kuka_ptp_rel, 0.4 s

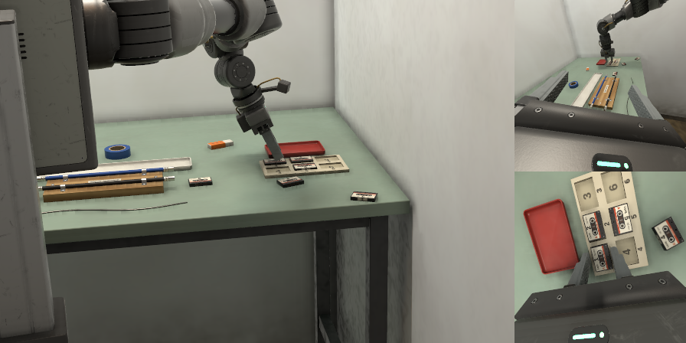R joints 85 45 -111 56 -77 -12 23, 554 -603 35, -6 -41 -91, -99 16 -1, 38. L joints 31 30 -24 112 -53 9 -147, 502 51 227, 18 -98 -7, -93 -15 -34, 110. Torso joints 784. Camera -1234 -122 631, 92 -22 -33, -25 -97 -4

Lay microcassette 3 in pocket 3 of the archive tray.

R: PTP_REL {A1 6.79, A2 9.59, A3 -7.82, A4 15.25, A5 -1.03, A6 1.15, A7 11.60}
R: GRIP(44.7)
L: PTP_REL {A1 0.02, A2 -0.07, A3 -0.06, A4 -0.09, A5 -0.01, A6 -0.05, A7 -0.08}
